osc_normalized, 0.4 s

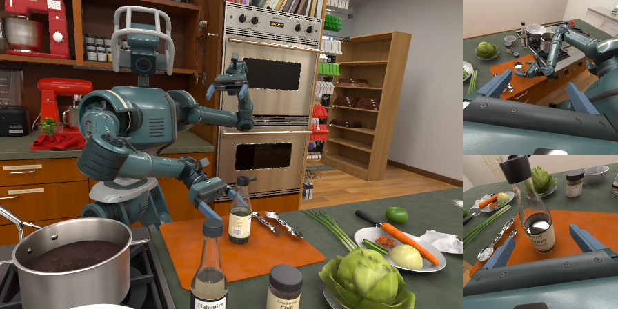R 482 -221 991, 89 -26 -38, -29 -96 -3, 110. L 334 45 1289, 10 -87 -48, -99 -7 -9, 110. Camera 730 -931 1337, -33 91 -24, 93 36 6

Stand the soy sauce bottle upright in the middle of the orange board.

[-0.309, 0.099, 0.190, 0.057, 0.188, 0.009, -1.00, 0.000, 0.000, 0.000, 0.000, 0.000, 0.000, -1.00]
